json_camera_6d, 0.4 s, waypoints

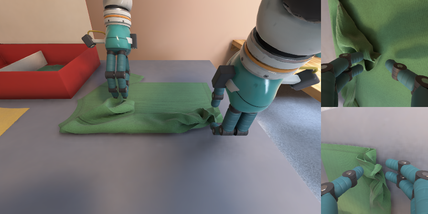R 121 13 293, 0 45 89, 0 89 -45, 35, tips 0 -27 146, 12 26 147, -12 26 147. L -99 -44 369, 0 96 28, 0 -28 96, 35, tips 0 27 146, 12 -26 147, -12 -26 146. Base. Head 0 38. Camera 1035, 0 -79 -62
{"right": {"position": [0.121, 0.013, 0.293], "rotation": [1.000, -0.001, -0.004, -0.001, 0.892, -0.452], "gripper": 0.035, "thumb": [0.000, -0.027, 0.146], "index": [0.012, 0.026, 0.147], "middle": [-0.012, 0.026, 0.147]}, "left": {"position": [-0.099, -0.044, 0.369], "rotation": [-1.000, -0.003, -0.004, -0.003, -0.280, 0.960], "gripper": 0.035, "thumb": [0.000, 0.027, 0.146], "index": [0.012, -0.026, 0.147], "middle": [-0.012, -0.026, 0.146]}, "base": [0.000, 0.000, 0.000], "head": [-0.001, 0.664]}

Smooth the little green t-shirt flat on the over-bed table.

{"right": {"position": [0.119, 0.021, 0.304], "rotation": [1.000, 0.006, 0.001, -0.005, 0.892, -0.451], "gripper": 0.035, "thumb": [0.000, -0.027, 0.146], "index": [0.012, 0.026, 0.147], "middle": [-0.012, 0.026, 0.147]}, "left": {"position": [-0.101, -0.030, 0.372], "rotation": [-1.000, -0.003, -0.005, -0.004, -0.281, 0.960], "gripper": 0.036, "thumb": [0.000, 0.027, 0.146], "index": [0.012, -0.026, 0.147], "middle": [-0.012, -0.026, 0.147]}, "base": [0.000, 0.000, 0.000], "head": [-0.004, 0.664]}
